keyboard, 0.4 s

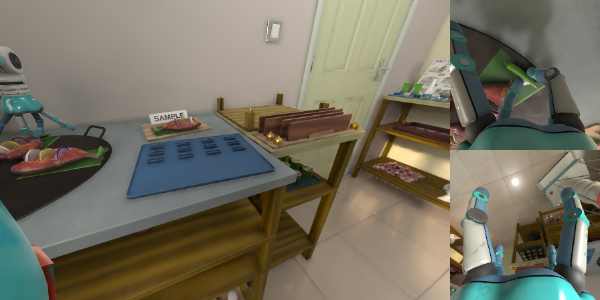R 435 -91 -163, 0 100 0, -77 0 64, 126, tips 0 -73 123, 72 0 123, 0 72 123, -72 0 123. L -613 202 509, 0 100 1, -38 -1 93, 13, tips 0 14 123, 96 0 108, 0 -13 123, -93 0 111. Base. Head 40 27. Camera 222, 0 45 89, 100 0 0

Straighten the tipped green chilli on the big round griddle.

L> a3 w1
